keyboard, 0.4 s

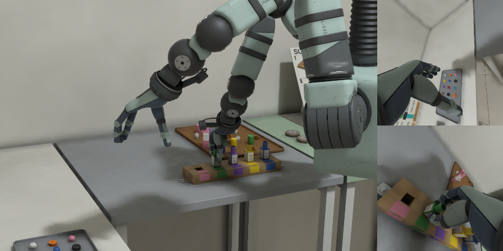R 83 586 1655, 0 100 -1, -23 1 97, 18, tips 12 24 105, 20 54 105, 5 55 105, -9 36 47. L -87 391 1209, 0 100 0, 92 0 -38, 81, tips 13 10 103, 18 -89 104, 3 -89 105, -11 -90 102. Base. Camera 1444, 0 29 96, 100 0 0

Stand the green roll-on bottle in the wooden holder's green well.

R> r20 z14 thumb 0 -7 -1 index 0 8 0 middle 0 6 0 ring 0 -1 3
